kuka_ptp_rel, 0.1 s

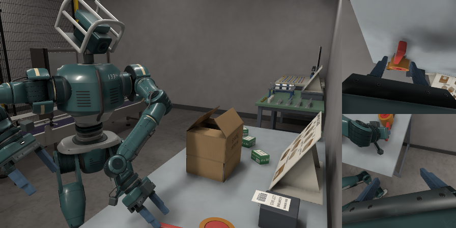R joints 101 78 -103 114 -76 55 -23, 458 -271 228, 33 47 -82, 82 -58 0, 110. L joints 85 -10 -124 59 -121 78 -59, 592 21 70, 56 44 -70, -61 79 1, 60. Torso joints 384. Base. Camera 1173 -318 577, -81 52 -26, 54 84 0

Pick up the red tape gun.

R: PTP_REL {A1 -0.01, A2 -0.09, A3 -0.01, A4 -0.07, A5 0.00, A6 0.00, A7 0.03}
L: PTP_REL {A1 -0.89, A2 0.14, A3 -0.40, A4 -2.19, A5 -0.25, A6 -1.50, A7 -1.26}
